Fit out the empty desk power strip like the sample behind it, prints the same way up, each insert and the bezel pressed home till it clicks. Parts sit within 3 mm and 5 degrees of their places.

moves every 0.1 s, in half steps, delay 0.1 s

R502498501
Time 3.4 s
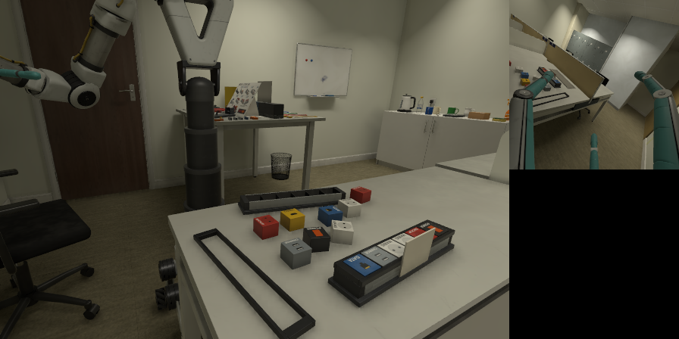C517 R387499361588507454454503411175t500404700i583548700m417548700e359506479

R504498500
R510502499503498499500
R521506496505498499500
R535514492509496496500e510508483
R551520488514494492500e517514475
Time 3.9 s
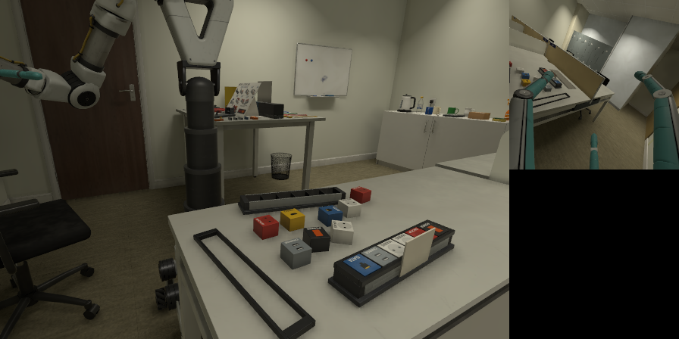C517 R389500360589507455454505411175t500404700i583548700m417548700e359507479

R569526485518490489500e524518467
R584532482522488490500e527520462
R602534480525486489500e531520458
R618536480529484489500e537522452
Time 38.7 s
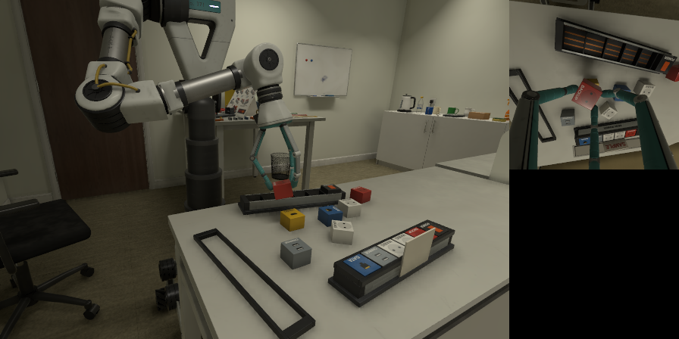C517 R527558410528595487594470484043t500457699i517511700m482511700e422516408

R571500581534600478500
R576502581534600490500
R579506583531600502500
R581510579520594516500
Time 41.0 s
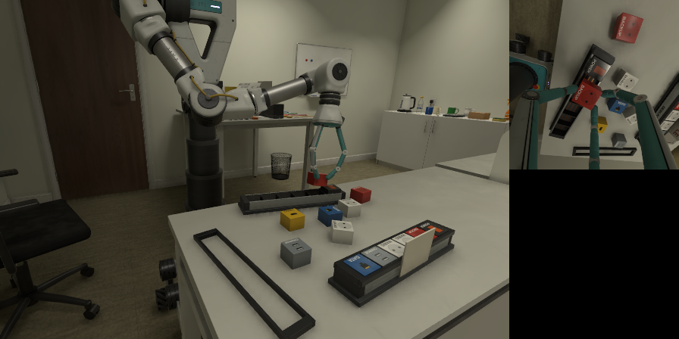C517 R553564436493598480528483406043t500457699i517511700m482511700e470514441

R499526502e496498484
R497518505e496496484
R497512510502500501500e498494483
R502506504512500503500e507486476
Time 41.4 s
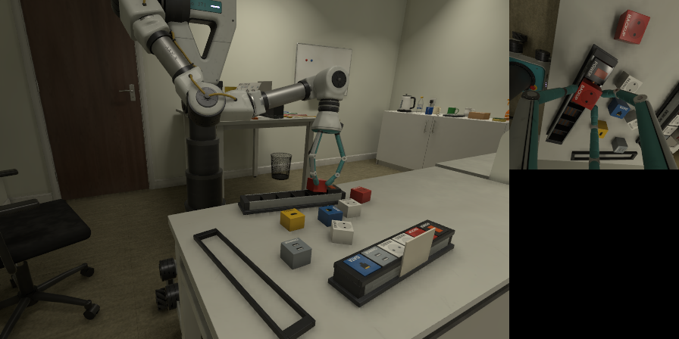C517 R552568436493598479529482406043t500457699i517511700m482511700e469514438

R507506495520500505500e510478467
R503508490529500498500t500499500i500497499m501498500e493482452
R497510489527500490500i501496499m501497500e470494444
R492510491522500485500i501494499m502496500e457506447
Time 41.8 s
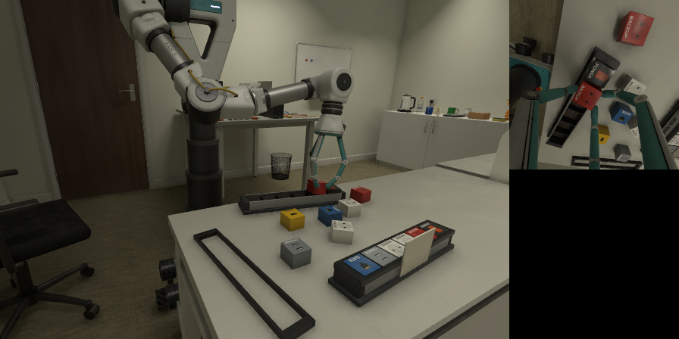C517 R553570436492599491529494404044t500457700i517512700m482512700e467511430

R490512494513500485500t500501500i501493499m503494499e459510460
R492518498508500491500t500503500i501492499m503493499e469508477
R495522501503500495500t500505500
R498516503
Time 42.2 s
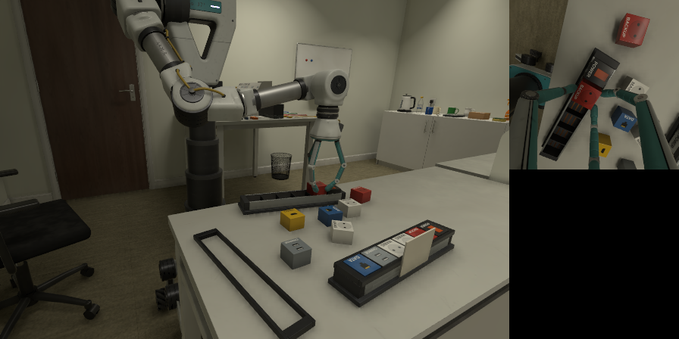C517 R552572435500600499528499404043t500455700i518509699m483510700e461512425

hold
R500502504
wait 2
Rt500485500i499501501m499501499
Rt500477499i498501501
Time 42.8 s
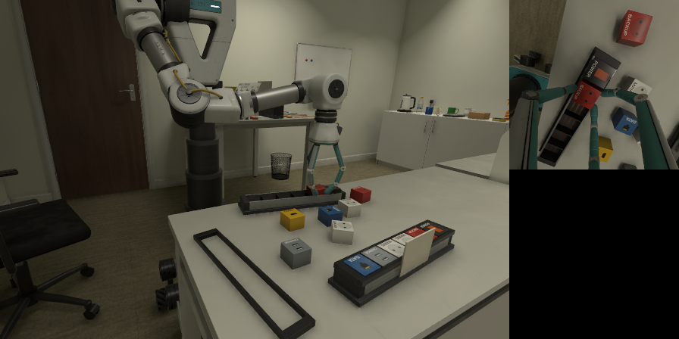C517 R552574435501600500528499404043t500456700i518510699m483510700e461513425

Rt500477499i497501501m498501499
Rt500499500i497499500m498499499
Rt500510500i497497499m499497499
Rt500512500i498495498m500495500
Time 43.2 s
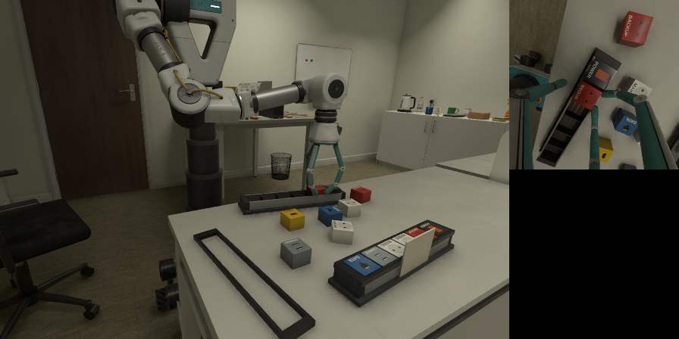C517 R552574435501600500528499404057t500437700i517512700m482512699e461513425

Rt500506500i498494497m501494501
Ri500493497m502494502
Rm502494502
Rt500501500i500494499
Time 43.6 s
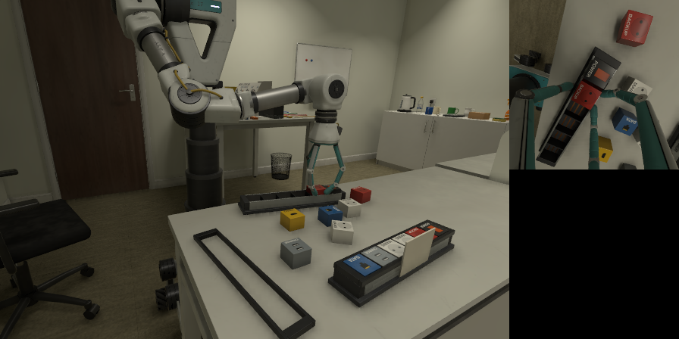C517 R552574435501600499528499404049t500446700i517509698m483509700e461513425

Ri500496501m501497500
Ri499497502m500498499
Ri499499502m500499497
R501498505i498500501m499501496
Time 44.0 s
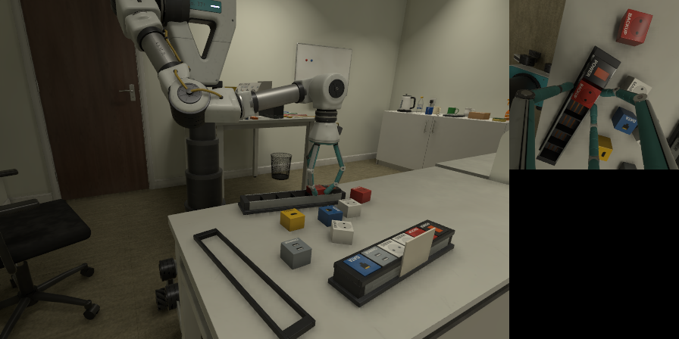C517 R552574434501600499528499404049t500447700i518509700m483509700e461513425

R501478503502502501500m499501496
R501460503i499500499e508482482
R499456513i499499498m499500501e508476470
R494470527i500499497m500500503e505476468
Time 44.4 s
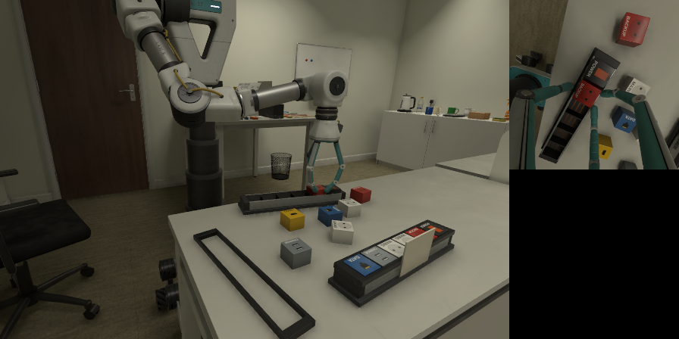C517 R552570435500600500527500404049t500447700i516510700m482510696e462511423

R492488534i501500499e501484478
R493498533i501500500e501490487
R496510523
R497518512i501500501
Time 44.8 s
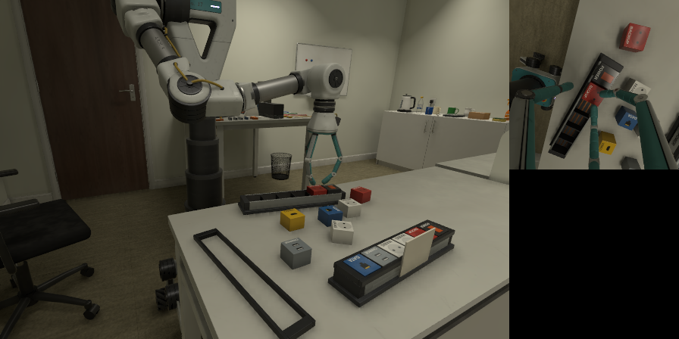C517 R551568440500600500527500404049t500447700i517510699m482510699e462509420

R500524504
R501530503
R501534503
R500542504i500501501m502500501
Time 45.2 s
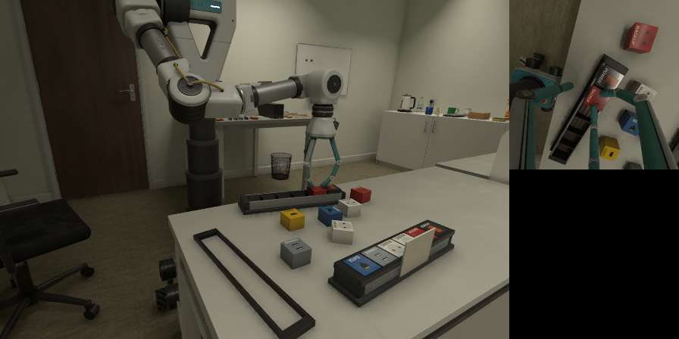C517 R551571441501600500527500404049t500447700i517509699m481510698e462509421

R498542503i502503502m504501503
R498540503i503505504m507502505
Ri504506505m512502504
Ri503507505m516502503
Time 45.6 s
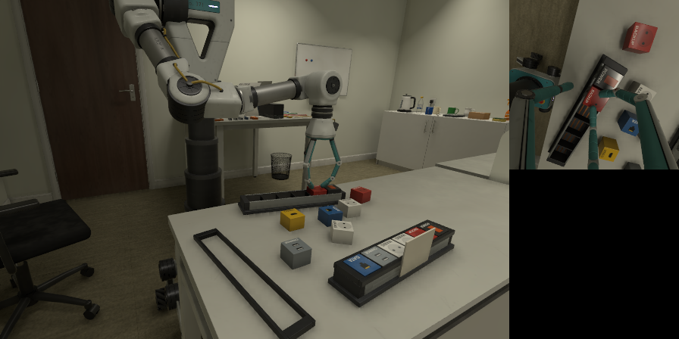C517 R551572441501600498527498404049t500447700i516508698m481508698e463509421

Ri503509505m517504503
R498538503
R501512503
R501484503e492496486
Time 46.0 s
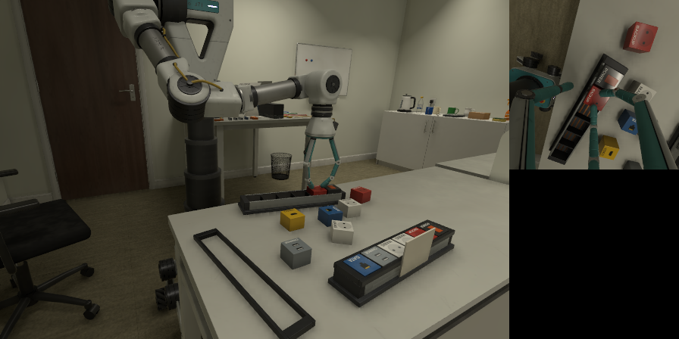C517 R551571441501600498527498404049t500447700i518509700m483509700e463509422

R504462500e498480471
R505444496502500497500i499496495m488497497e499468458
R510446483498500483500i498493496m485497498e481476452
R524464463493498468500i499495497m488499499
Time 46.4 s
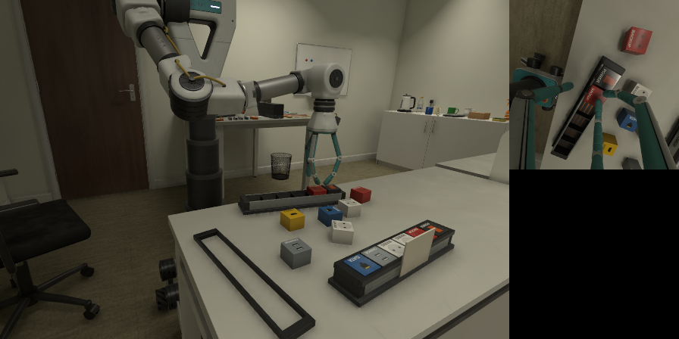C517 R552565441501600500527499404046t500447700i517512700m490510700e463505416

R550486434488496456500
R572498412485496454500
R579506407486496464500e485488478
R574508416490496478500e506480485
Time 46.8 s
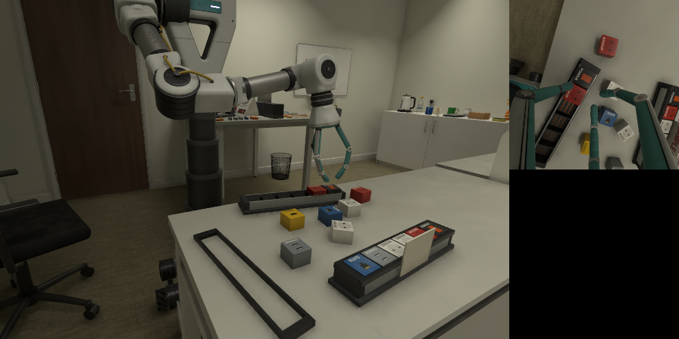C517 R562562428526596493527486405049t500447700i517510699m483510700e456505410

R558510439493496492500e524476495
R538510462497498501500
R519504483
hold
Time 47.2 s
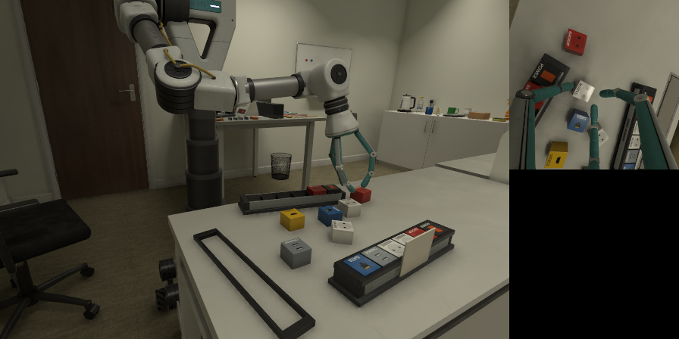C517 R572564416531595490528481406049t500447700i517510699m483510700e460501410

hold
hold
R501500503
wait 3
R503512499505500519500
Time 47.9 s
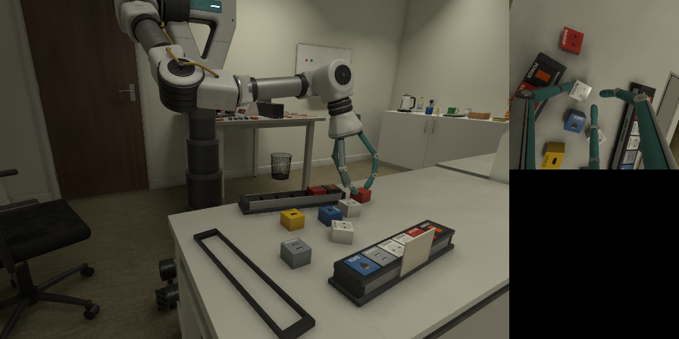C517 R573564416531595490528481406049t500447700i517510699m483510700e460501410

R506524497512500535500
R512534495513502545500
R508538498513502542500
R504538500510500531500
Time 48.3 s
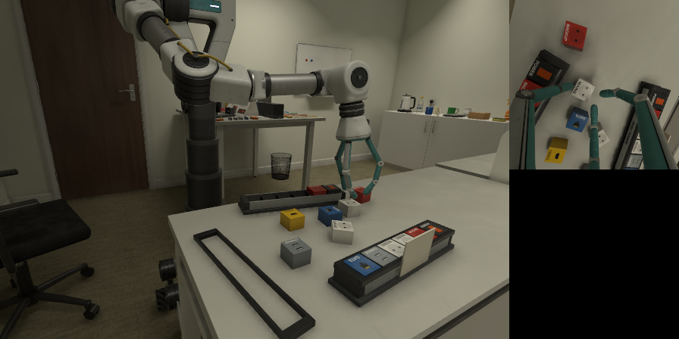C517 R573569415511599497530493405049t500447700i517510699m483510700e475493417

R500538500506500517500
R500534500
R499528502
R498518503
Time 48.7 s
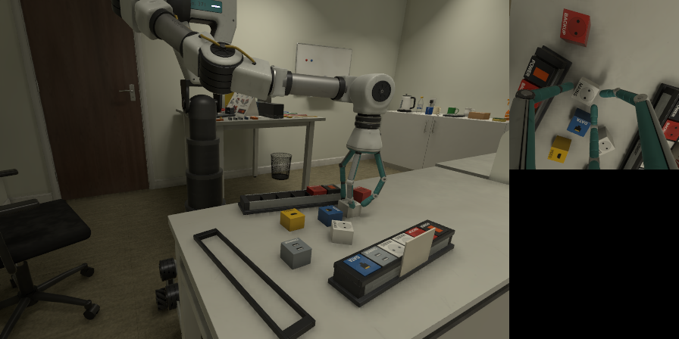C517 R573576416500600501531501405049t500447700i517510699m483510700e482491423

R497510505
R497502505500500500500
hold
hold
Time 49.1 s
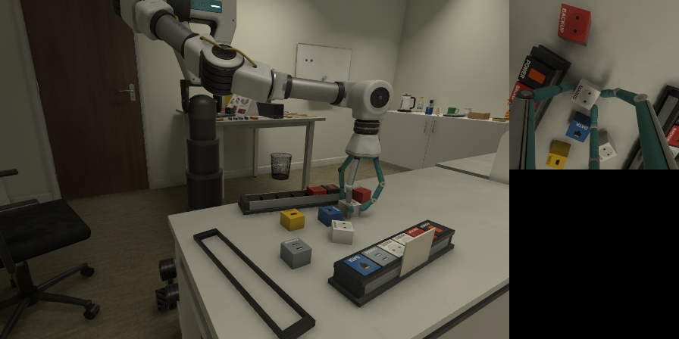C517 R572578416500600500531501405049t500447700i517510699m483510700e482492424

hold
Rt500511500
hold
hold
Rt500505500i500500501m500499500
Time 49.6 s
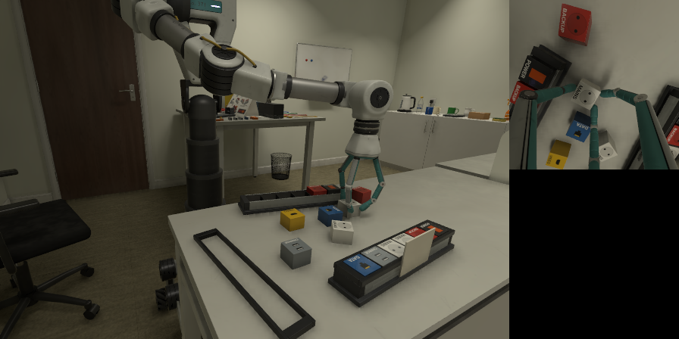C517 R572578416500600501531501405044t500455700i517510699m483511700e482492424

Rt500507499
Rt500509499i500499501m500497499
Rt500510499i500498501m500496499
Rt500510499i500496500m501494498
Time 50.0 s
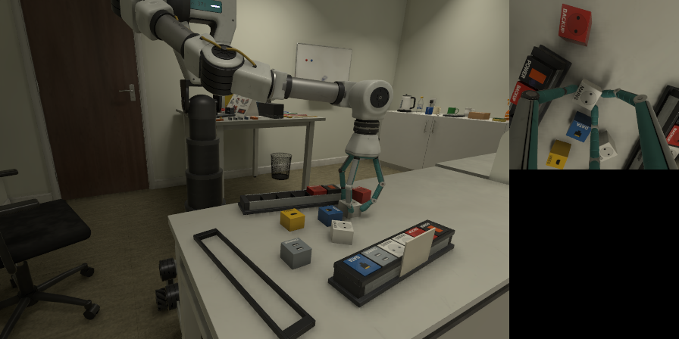C517 R572578416500600501531501405043t500457699i517512700m482512700e482492424

Ri500494499m501492498
hold
hold
R499468502
